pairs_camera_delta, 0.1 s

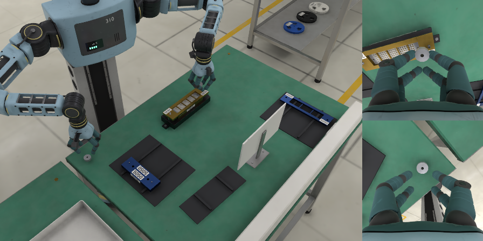R -354 100 1338, 0 68 74, -100 -3 2, 37, tips 19 -27 131, 19 26 131, -19 26 131, -19 -27 131. L 87 -144 1493, 0 67 74, 85 -39 35, 21, tips 19 18 131, 19 -20 131, -19 -8 128, -19 8 128. Base. Camera 1108, 0 -67 -74

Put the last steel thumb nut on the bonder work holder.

R: position x=+0 y=+3 z=+3 rotation rx=+0.0 ry=-0.2 rz=-0.2 grip=+1 thumb thumb_x=+0 thumb_y=+1 thumb_z=-1 index index_x=+0 index_y=+0 index_z=+0 middle middle_x=+0 middle_y=+0 middle_z=+0 ring ring_x=+0 ring_y=+1 ring_z=-1 | L: position x=+0 y=+0 z=+0 grip=-15 thumb thumb_x=+0 thumb_y=-7 thumb_z=-2 index index_x=+0 index_y=+12 index_z=-4 middle middle_x=+0 middle_y=+0 middle_z=-1 ring ring_x=+0 ring_y=+0 ring_z=+0 | base forward=+0 left=+0 turn_left=+0.0
